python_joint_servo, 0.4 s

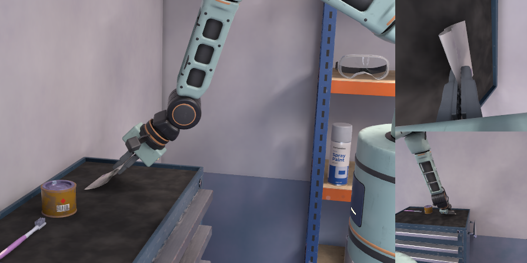R joints -11 55 -12 108 -9 -27 -72, 699 14 25, 71 0 -71, 71 0 71, 2. Torso joints 319. Camera 271 1157 413, 19 -95 -23, -98 -21 2
arm.servo_j([-0.192, 0.956, -0.207, 1.882, -0.157, -0.477, -1.259])
arm.gripper.move(0.002)
torso.move(0.319)

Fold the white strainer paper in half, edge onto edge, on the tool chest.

arm.servo_j([-0.233, 1.003, -0.248, 1.924, -0.083, -0.676, -1.284])
arm.gripper.move(0.034)
